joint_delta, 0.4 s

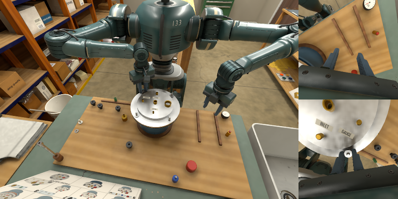R joints 96 29 -100 136 -93 81 68, 264 -70 180, 1 1 -100, 63 -78 0, 20. L joints 113 67 -122 131 -90 76 21, 336 262 174, 0 0 -100, 65 76 0, 49. Torso joints 484. Base. Camera 774 51 676, -67 -12 -74, -16 99 -1

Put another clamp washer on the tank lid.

R487499486498477493502492 L500500500500499500500500
